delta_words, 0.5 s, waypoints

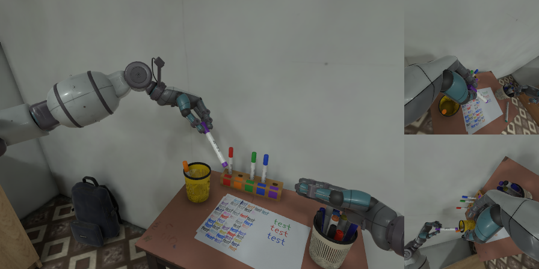R 228 348 406, -84 0 54, 44 57 69, 40, tips 21 28 153, 34 88 155, 9 88 155. L -2 298 647, 50 61 -61, -64 -22 -74, 5, tips 21 -42 153, 34 -68 155, 9 -67 154. Base. Camera 595, -1 45 89, 100 2 0

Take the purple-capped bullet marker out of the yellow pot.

R right 0 open 1t500500500i500500500m500500500 L right 44 down 30 near 86 tipnear 26 ccw 16 tipright 11 close 5t503490497i498508497m500502499 B500500500
